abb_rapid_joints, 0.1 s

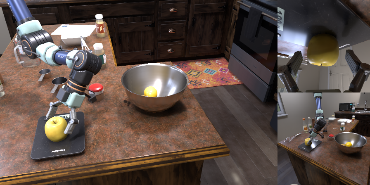R joints 51 23 77 -38 -102 84, 179 -443 976, -52 -31 -80, 59 -80 -7, 96. Torso joints 417. Camera 333 -1129 1526, 15 82 -55, 98 -18 -1
MoveAbsJ [51.0,22.6,77.0,-38.0,-102.4,83.7], vmax, fine, tool0;
g_MoveTo 95.6;
Set_torso [417.2];

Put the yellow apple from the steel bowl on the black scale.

MoveAbsJ [50.4,23.5,81.9,-39.0,-107.4,80.5], vmax, fine, tool0;
